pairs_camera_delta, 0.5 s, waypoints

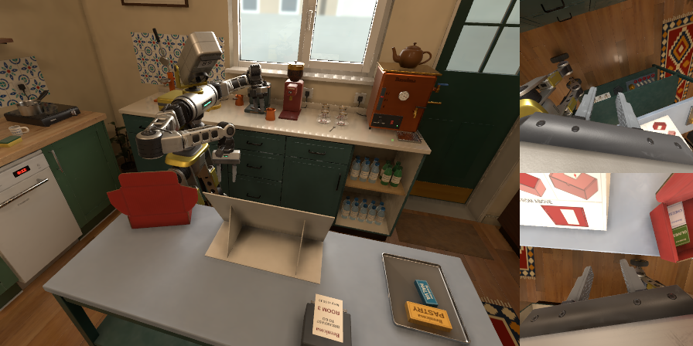R -140 25 1078, -2 95 32, -100 -1 -4, 49. L -3 -358 1433, 11 92 38, 71 20 -68, 36. Base. Camera 800, 3 -84 -54

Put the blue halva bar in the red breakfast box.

R: position x=+2 y=+0 z=+0 rotation rx=+0.1 ry=-0.3 rz=-0.2 | L: position x=+1 y=+0 z=+1 rotation rx=+0.0 ry=+0.0 rz=+0.1 | base forward=+145 left=+0 turn_left=-0.2
